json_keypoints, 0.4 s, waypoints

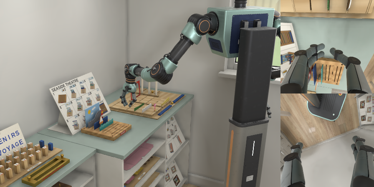R 94 -254 70, 0 0 -100, 94 34 0, 126, tips 0 -75 146, 12 74 147, -12 74 147. L 447 496 110, 8 9 -99, -77 -62 -12, 13, tips 0 16 146, 12 -15 146, -12 -15 147. Base. Camera -1483 1227 882, 87 -37 -32, -39 -92 0
{"right": {"points": [94.3, -254.1, 189.9, 25.7, -279.1, 69.9, 163.1, -229.2, 69.9], "thumb": [0.0, -74.9, 145.6], "index": [11.5, 73.7, 146.7], "middle": [-11.5, 73.7, 146.7]}, "left": {"points": [437.4, 485.8, 228.9, 434.4, 485.7, 107.8, 460.0, 506.4, 111.7], "thumb": [0.0, 15.6, 145.5], "index": [11.5, -14.5, 146.4], "middle": [-11.5, -14.8, 146.7]}, "base": [0.0, 0.0, 0.000]}

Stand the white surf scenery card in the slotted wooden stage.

{"right": {"points": [94.6, -254.6, 189.7, 25.9, -279.4, 69.7, 163.3, -229.6, 69.7], "index": [11.5, 73.6, 146.8], "middle": [-11.5, 73.6, 146.8]}, "left": {"points": [503.5, 348.5, 207.8, 500.5, 346.0, 86.7, 525.7, 367.2, 90.2], "thumb": [0.0, 16.0, 145.1], "index": [11.5, -14.6, 146.4], "middle": [-11.5, -14.7, 146.7]}, "base": [0.1, 0.0, 0.000]}
